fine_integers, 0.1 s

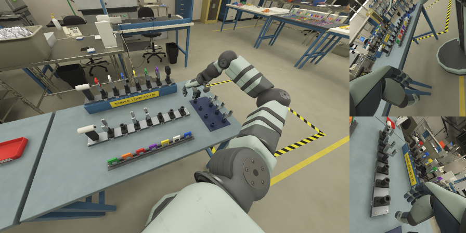R 451 -459 154, 0 0 -100, 91 41 0, 35, tips 12 16 104, 17 63 105, 3 63 105, -11 63 102. L 197 481 159, -8 9 -99, -61 79 12, 30, tips 13 -18 104, 17 -60 105, 3 -60 105, -11 -61 103. Base. Head -41 50. Camera 110 -51 602, 48 -42 -77, -66 -75 0
45109,-45943,15446,16997,26381,0,3457,1207,1590,10411,1716,6329,10532,319,6284,10504,-1069,6340,10208,19705,48098,15921,9956,-29239,-1775,2965,1277,-1800,10445,1747,-6017,10536,292,-6033,10549,-1093,-6113,10252,0,0,0,-7152,8796

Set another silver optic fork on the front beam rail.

43471,-50568,14847,19125,24906,-143,3417,1224,1584,10408,1713,6336,10530,322,6291,10500,-1065,6378,10205,19704,48093,15925,9956,-29239,-1769,2950,1209,-1781,10449,1744,-6043,10536,294,-6052,10555,-1090,-6066,10250,-9,-2,5,-7148,8796
